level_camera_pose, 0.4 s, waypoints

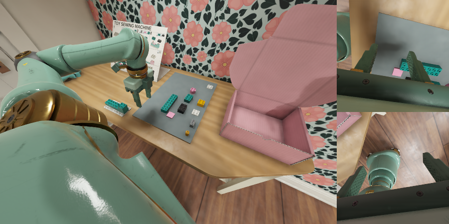R 412 194 -19, 0 100 0, 66 0 -75, 110. L -105 329 359, -1 100 0, 49 1 87, 58. Base. Head 49 49. Camera 424, 0 75 66, 100 0 0
R603549245500600500566500425110 L474582340499600500549501587058 B500500500 E500500

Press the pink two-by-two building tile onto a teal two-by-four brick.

L501588335499600499551501586058
